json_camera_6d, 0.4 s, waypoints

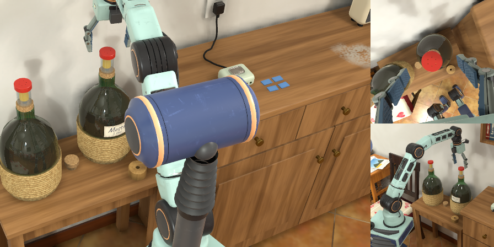R -223 -233 1775, -16 60 79, 93 -16 32, 101. Base. Camera 1507, 11 -72 -68
{"arm": {"position": [-0.223, -0.233, 1.775], "rotation": [-0.317, -0.786, 0.531, 0.934, -0.163, 0.318], "gripper": 0.101}, "base": [0.000, 0.000, 0.000]}

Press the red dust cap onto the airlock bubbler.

{"arm": {"position": [-0.206, -0.231, 1.725], "rotation": [-0.316, -0.785, 0.534, 0.935, -0.161, 0.316], "gripper": 0.138}, "base": [0.000, 0.000, 0.000]}
